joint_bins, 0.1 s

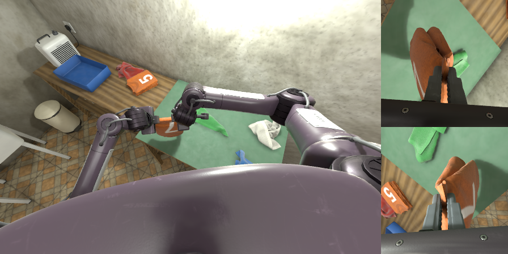R joints 57 26 -80 103 -71 -56 62, 481 -25 278, 49 6 -87, -87 5 -48, 7. L joints 7 20 -22 111 -57 -72 -9, 488 100 278, 48 -12 -87, 87 -5 48, 7. Torso joints 936. Base. Head -10 62. Camera 119 -10 867, 46 -8 -88, -17 -99 0

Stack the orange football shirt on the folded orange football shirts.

125 127 130 130 116 123 145 18 129 128 128 128 124 131 125 13 128 128 128 128 128 128
